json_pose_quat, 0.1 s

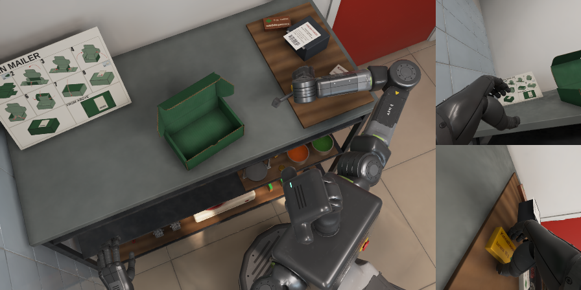R 365 -461 888, -28 -37 -89, 80 -61 1, 68, tips 15 6 124, 20 90 125, 4 88 125, -12 89 122, -27 88 110. L 474 361 990, 59 -65 -49, -59 8 -81, 60, tips 15 -10 125, 21 -84 125, 4 -84 125, -12 -85 121, -28 -87 109. Base. Camera 87 348 2191, 28 -31 -91, -80 -61 -4
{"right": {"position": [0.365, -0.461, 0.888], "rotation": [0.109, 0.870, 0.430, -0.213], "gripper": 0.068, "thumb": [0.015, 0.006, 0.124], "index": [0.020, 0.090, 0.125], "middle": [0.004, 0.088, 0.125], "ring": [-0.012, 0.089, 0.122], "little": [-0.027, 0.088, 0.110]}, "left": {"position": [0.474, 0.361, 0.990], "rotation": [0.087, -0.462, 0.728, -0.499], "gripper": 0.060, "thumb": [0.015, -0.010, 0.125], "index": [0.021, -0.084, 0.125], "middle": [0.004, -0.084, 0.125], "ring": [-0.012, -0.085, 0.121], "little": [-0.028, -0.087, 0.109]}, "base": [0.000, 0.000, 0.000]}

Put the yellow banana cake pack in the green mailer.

{"right": {"position": [0.364, -0.461, 0.887], "rotation": [0.104, 0.870, 0.431, -0.216], "gripper": 0.044, "thumb": [0.015, 0.019, 0.124], "index": [0.021, 0.078, 0.125], "middle": [0.004, 0.076, 0.125], "ring": [-0.012, 0.077, 0.122], "little": [-0.027, 0.078, 0.110]}, "left": {"position": [0.474, 0.360, 0.990], "gripper": 0.059}}
